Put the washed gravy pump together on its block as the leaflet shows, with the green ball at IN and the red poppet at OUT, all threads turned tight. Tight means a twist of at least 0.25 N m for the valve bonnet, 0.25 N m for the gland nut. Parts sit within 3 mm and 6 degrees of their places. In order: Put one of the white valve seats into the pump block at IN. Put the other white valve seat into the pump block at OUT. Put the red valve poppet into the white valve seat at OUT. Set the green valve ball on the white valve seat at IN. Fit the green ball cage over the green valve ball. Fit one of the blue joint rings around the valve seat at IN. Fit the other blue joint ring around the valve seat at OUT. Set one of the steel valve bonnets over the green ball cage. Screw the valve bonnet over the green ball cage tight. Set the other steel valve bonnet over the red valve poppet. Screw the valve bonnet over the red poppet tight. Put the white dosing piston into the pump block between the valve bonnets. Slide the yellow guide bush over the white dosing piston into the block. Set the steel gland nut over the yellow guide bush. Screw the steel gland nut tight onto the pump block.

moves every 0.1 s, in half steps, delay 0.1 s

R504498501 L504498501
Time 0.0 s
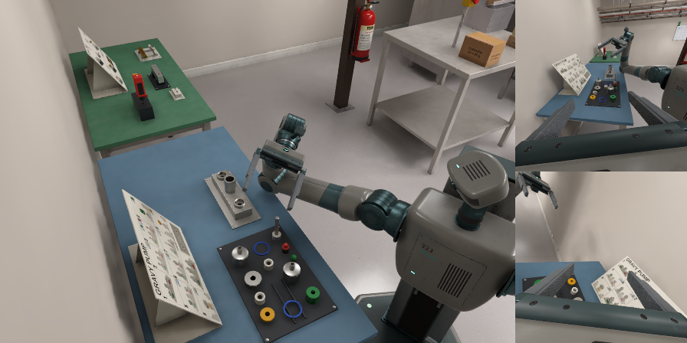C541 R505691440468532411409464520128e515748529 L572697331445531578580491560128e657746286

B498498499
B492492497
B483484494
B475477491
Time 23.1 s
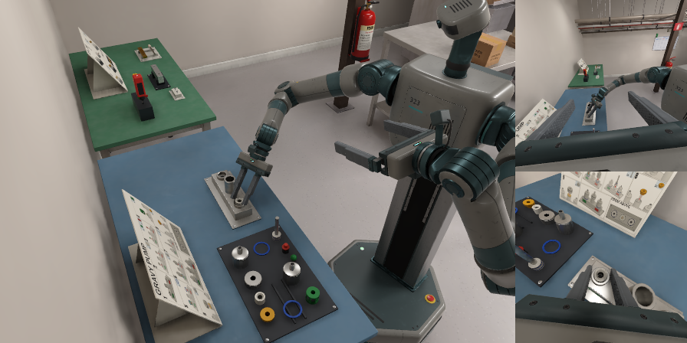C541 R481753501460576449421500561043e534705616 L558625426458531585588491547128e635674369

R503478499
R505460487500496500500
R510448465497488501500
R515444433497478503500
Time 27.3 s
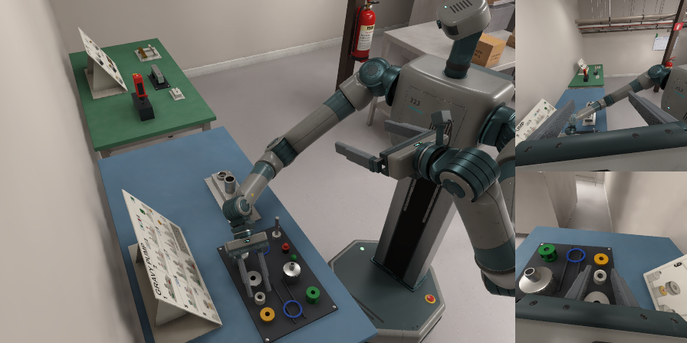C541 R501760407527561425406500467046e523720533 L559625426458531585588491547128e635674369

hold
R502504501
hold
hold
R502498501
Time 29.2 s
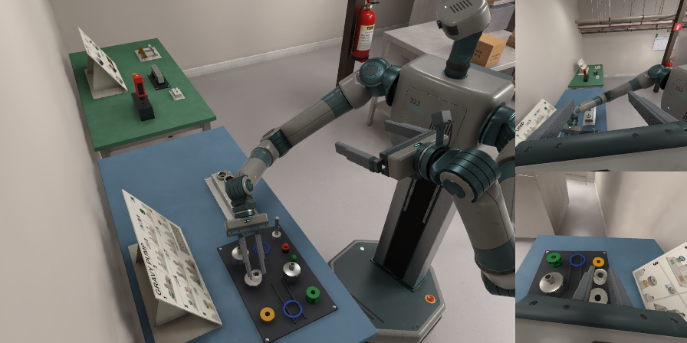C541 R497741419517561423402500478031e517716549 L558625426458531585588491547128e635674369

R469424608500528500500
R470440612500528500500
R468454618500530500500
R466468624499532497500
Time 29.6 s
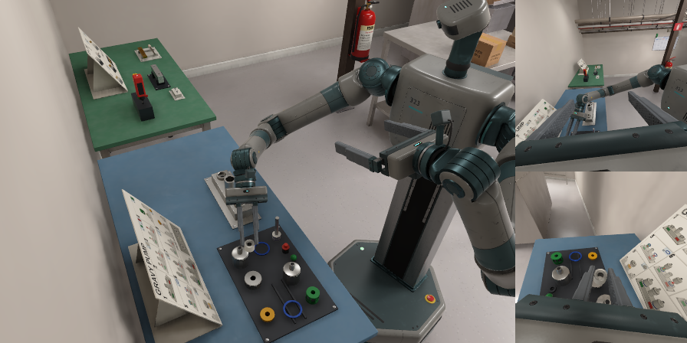C541 R491730438503561421400499495031e516712569 L558625426458531585588491547128e635674369

R462480629498534499500
R460490632500534500500
R462496635500534500500
R461496637500534500500
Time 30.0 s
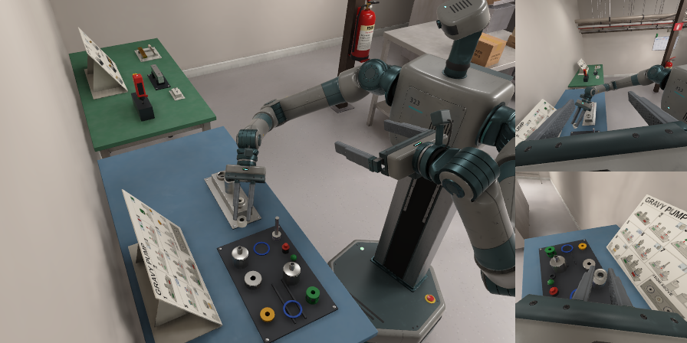C541 R484728460487561421401500516031e520708591 L558625426458531585588491547128e635674369

R463498637500536500500
R463498637500536500500
R463498637500536500500
R463498631500534500500
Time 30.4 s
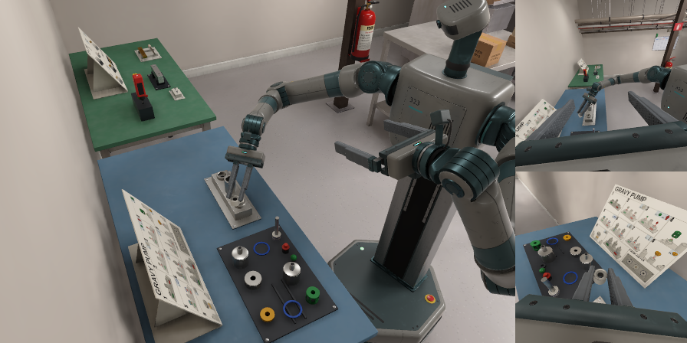C541 R477728484471560426407500536031e527698613 L558625426458531585588491547128e635674369

R466498622502530501500
R470500610502528501500e531418576
R473504601502526501500e531430564
R477506591500524500500e540470550
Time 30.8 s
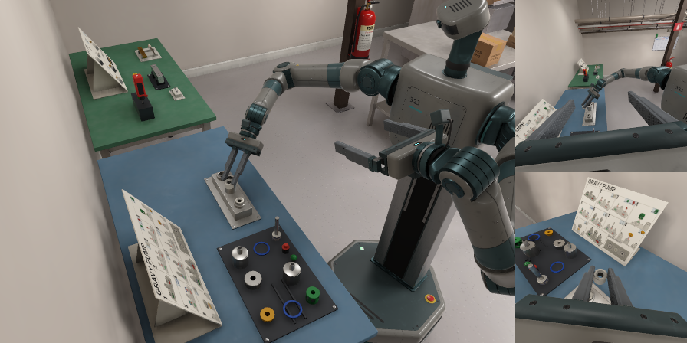C541 R472728502460561431414500550031e532687625 L558625426458531585588491547128e635674369

R478510588500524500500e554522540
R473516601500526500500e570554537
R469526619502530501500e582566537
R467538626502532501500e584562533
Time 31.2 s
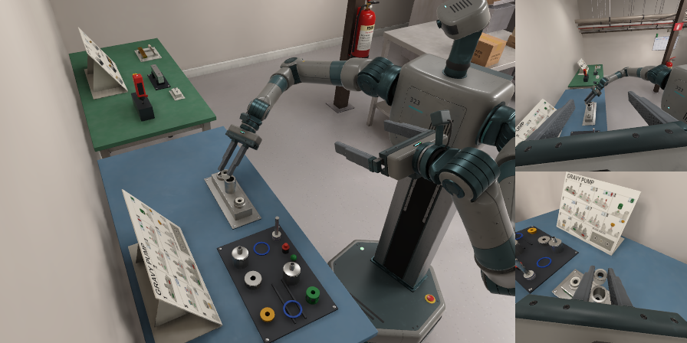C541 R467731520450561438423501564031e544689635 L558625426458531585588491547128e635674369

R470548623502532501500e582560526
R475554602502526501500e566554517
R482558576502520501500e551548507
R491550545502514501500e532538500
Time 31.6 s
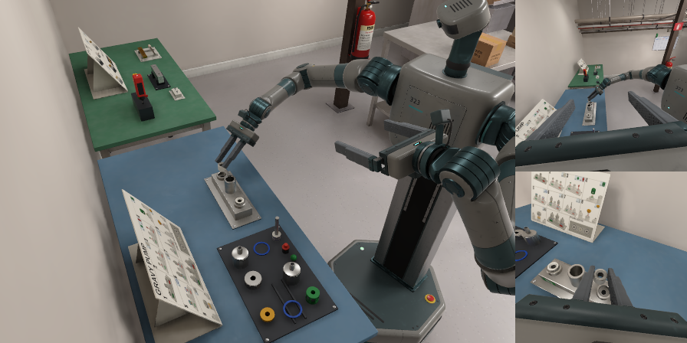C541 R462740538441561447434500575031e556697639 L558625426458531585588491547128e635674369

R497540522e517526495
R502524507
hold
hold
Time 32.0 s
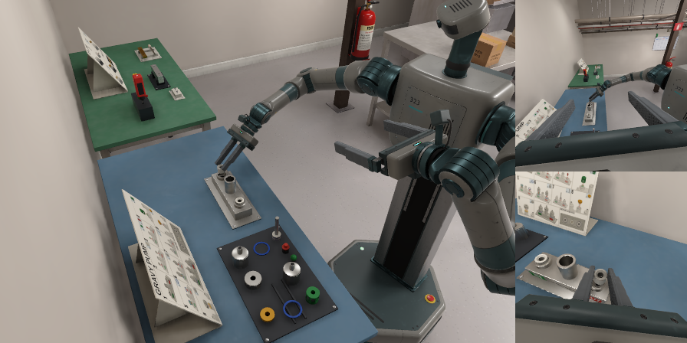C541 R461745541439561450436500577031e559700639 L558625426458531585588491547128e635674369

hold
hold
hold
hold
R504496499
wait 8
R503500499
R503506499497500501500
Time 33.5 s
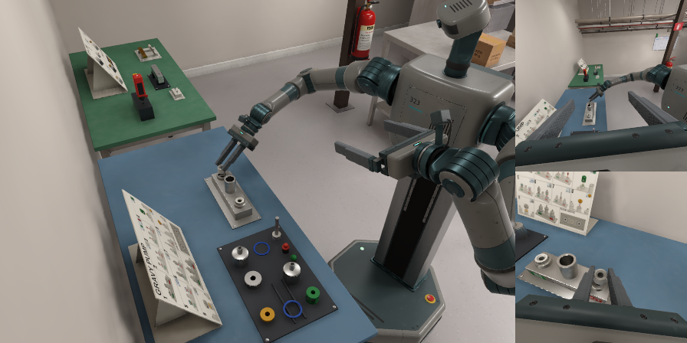C541 R461745541439561450436500577031e559701639 L558625426458531585588491547128e635674369

R504514499
R504520499
R504524499
R502524501
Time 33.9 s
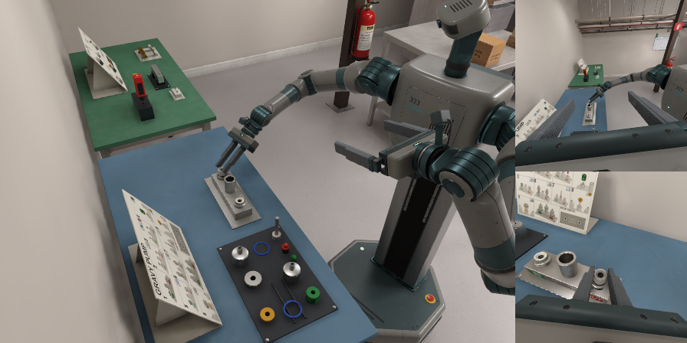C541 R461749541439560449436500577031e560703638 L558625426458531585588491547128e635674369

R502520501
R502514501
hold
R504502499
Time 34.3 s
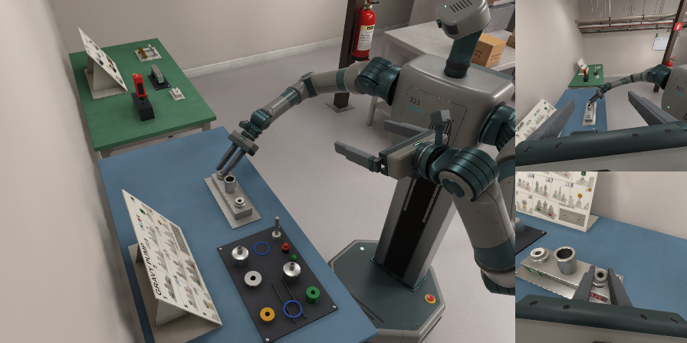C541 R461752541439560449436500577031e561705637 L558625426458531585588491547128e635674369

hold
hold
hold
R502498501500500500512
hold
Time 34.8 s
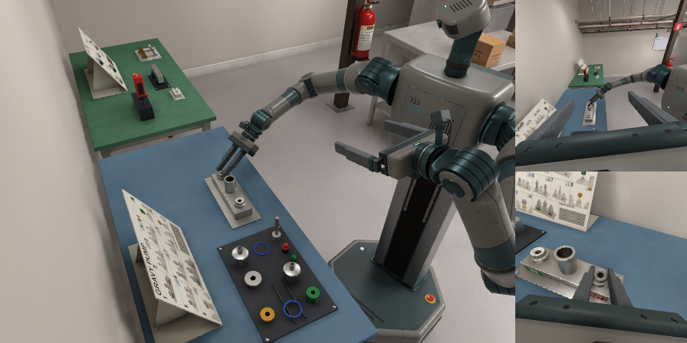C541 R461752541438560449436500577031e561705637 L558625426458531585588491547128e635674369

hold
hold
R504486501
R504466501
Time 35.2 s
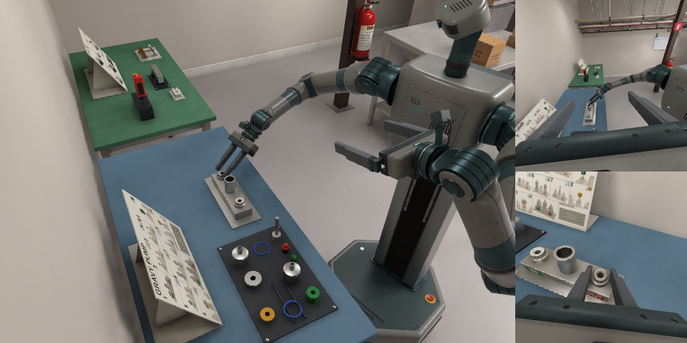C541 R461752541439560449436500577043e561705637 L558625426458531585588491547128e635674369

R506440496502498501500e480464510
R511416487503496499500e470448513
R526414467503490497500e459440509
R547430438506482494500e445438500
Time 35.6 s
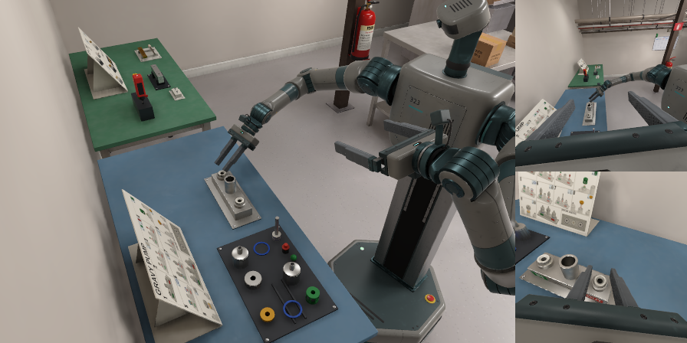C541 R463741539440561449435500576043e557698639 L558625426458531585588491547128e635674369

R565452410507474492497e429436486
R578468392510468489500
R577480393510468489500
R568484409510472491500e414422466
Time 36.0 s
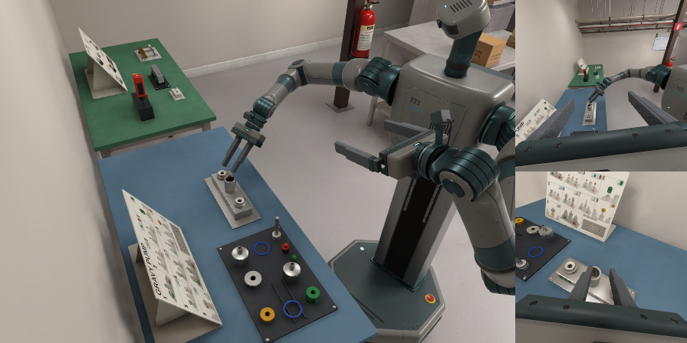C541 R474734522452567443423500564040e545688636 L558625426458531585588491547128e635674369

R557488427508478494500e424422467
R553490438508480494496e440452466
R553492440508480494500e457508460
R554492436508480494500e472564448
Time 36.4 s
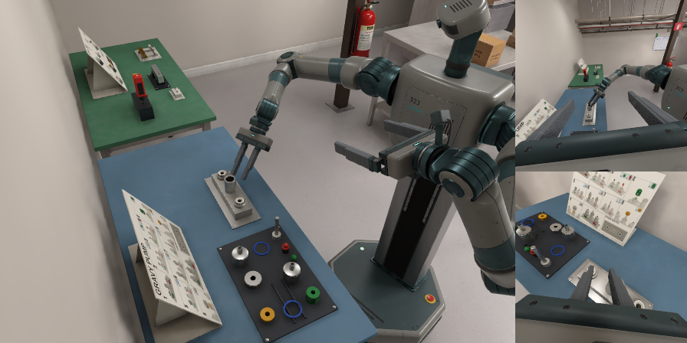C541 R482733512460571442417499556036e536679632 L558625426458531585588491547128e635674369

R554492430508478494500e478598435
R560494419508476494500e477618414
R571498404511470493500e466616391
R582502391513466494497
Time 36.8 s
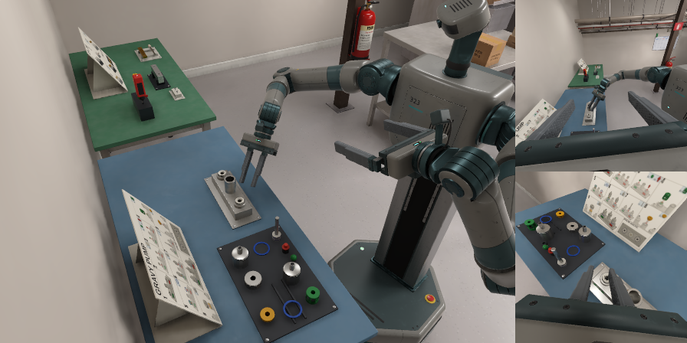C541 R492733497472576441410500543036e530697618 L558625426458531585588491547128e635674369

R587504384515464494500
R589508383517464495500
R589510385517464495500
R586512386516466497496
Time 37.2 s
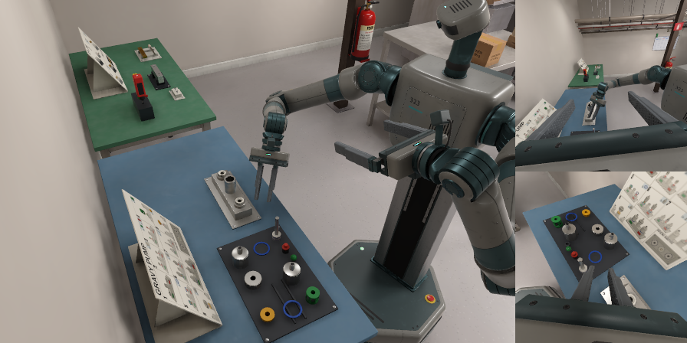C541 R507734477487582444403500523033e522710594 L558625426458531585588491547128e635674369

R585516390516466497500
R577524400515470499500
R564540419513474500500
R546556442509482499500
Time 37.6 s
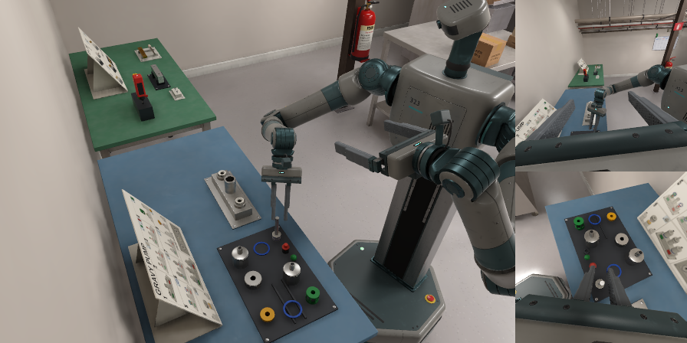C541 R519739460497587451400499505029e518716570 L558625426458531585588491547128e635674369

R529568466504488499500
R514566484
R508552496
R504534501
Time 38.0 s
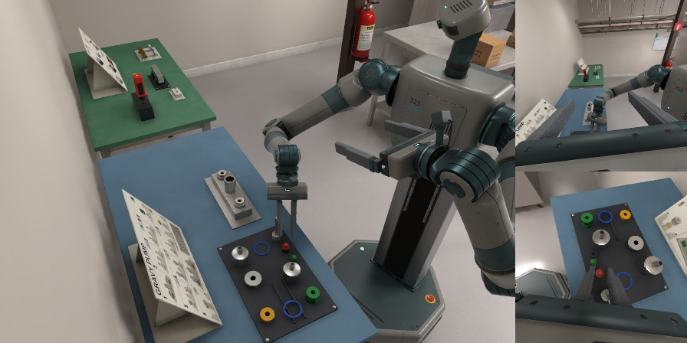C541 R523750455500588453400500499029e521721566 L558625426458531585588491547128e635674369

R502516501
hold
hold
hold
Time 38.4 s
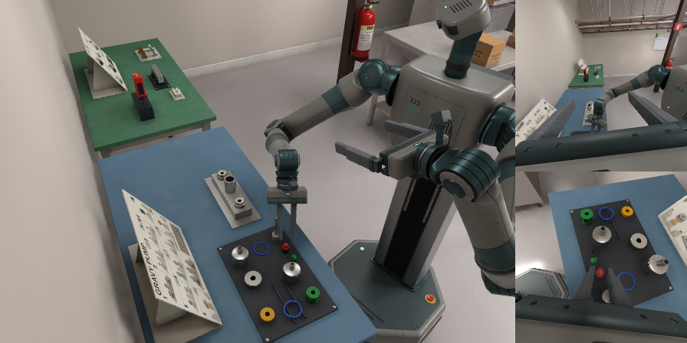C541 R523752455500588452400500499029e522721567 L558625426458531585588491547128e635674369

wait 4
R499498502
hold
hold
R502498501
hold
hold
R504506495
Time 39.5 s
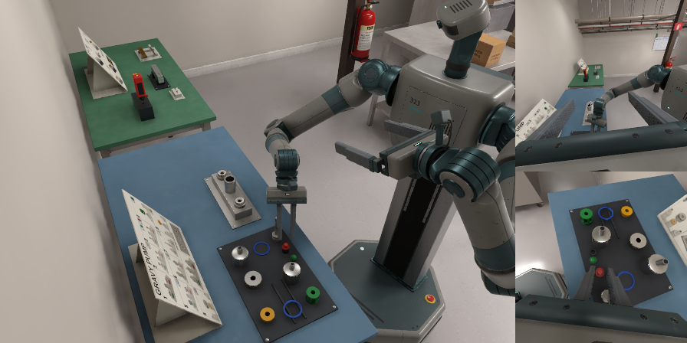C541 R523752455500588452400500499029e522721567 L558625426458531585588491547128e635674369

R503518491
R503530486
R501538484
R502534488
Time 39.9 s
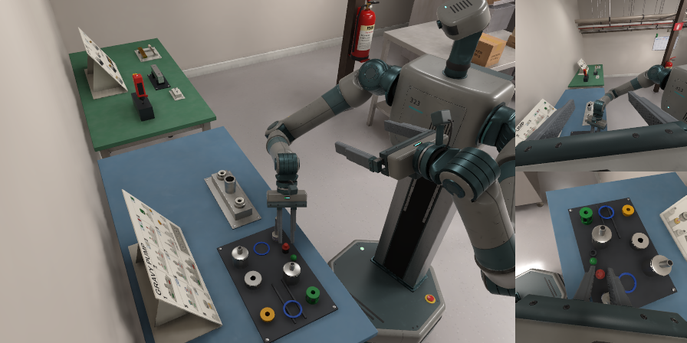C541 R523756453500588453400500499029e523723566 L558625426458531585588491547128e635674369

R502526494
hold
hold
hold
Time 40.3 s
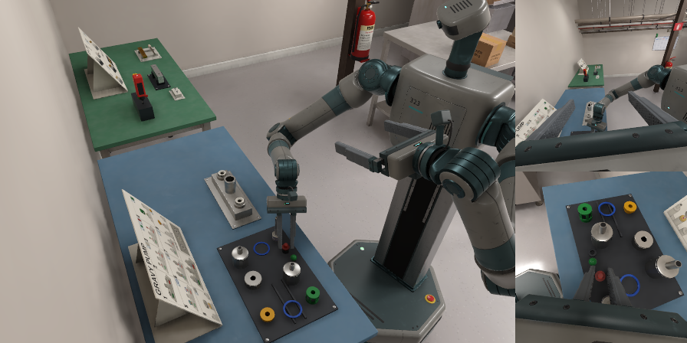C541 R523760452500588452400500499029e525725566 L558625426458531585588491547128e635674369

hold
R502498501500500500471
hold
hold
hold
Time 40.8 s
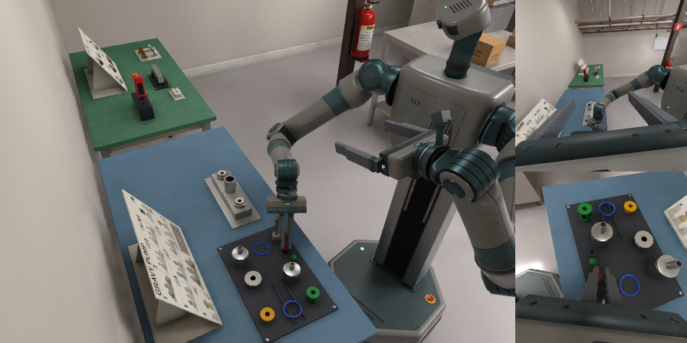C541 R523760452500588453400500499013e525725566 L558625426458531585588491547128e635674369

R502490501
R502472501
R502444501
R502414501
R499392504
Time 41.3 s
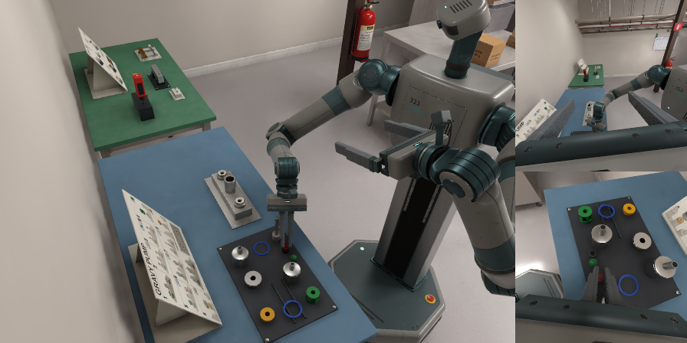C541 R523755452500588452400500499013e522722564 L558625426458531585588491547128e635674369

R494386513500504500500
R481394529501508498500
R466410554501516498500e475460523
R448428575500524500500
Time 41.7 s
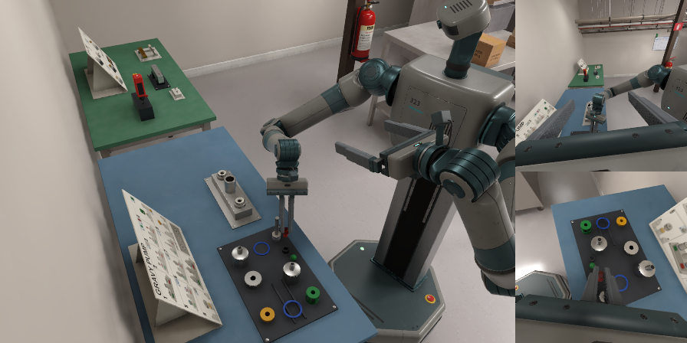C541 R521736455499588452400500502013e516714564 L558625426458531585588491547128e635674369

R436444592500530500500
R429458602502532501500
R425468607500534500500
R423478611500534500500
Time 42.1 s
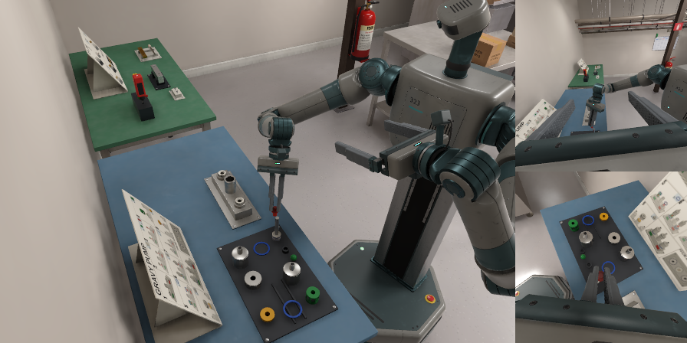C541 R510727470491588453402500519013e515708579 L558625426458531585588491547128e635674369

R421486612500536500500
R420492614502536501500
R420496614502536501500
R420496614502536501500
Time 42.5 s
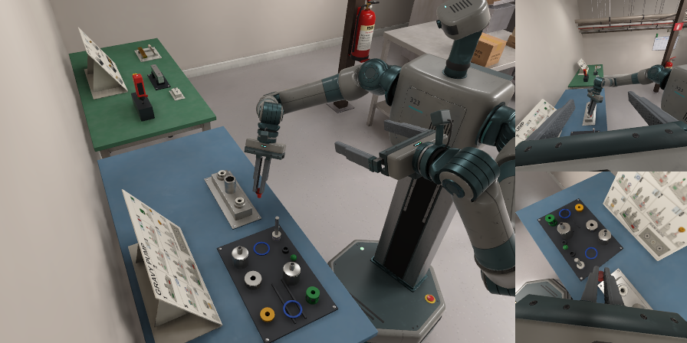C541 R496725490482588456408500539013e518700598 L558625426458531585588491547128e635674369

R422498615500536500500e531450593
R422500615499536502500
R425508614499536502500
R425516612501536503500
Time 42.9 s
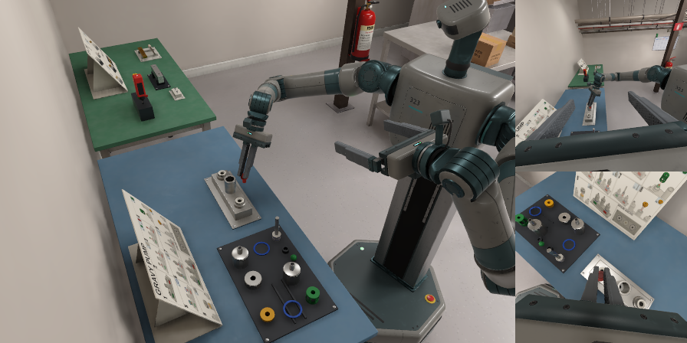C541 R484725507474588460417501556013e523692611 L558625426458531585588491547128e635674369

R427528606502534501500
R431538601502532501500
R437548595502530501500
R446550583502526501500
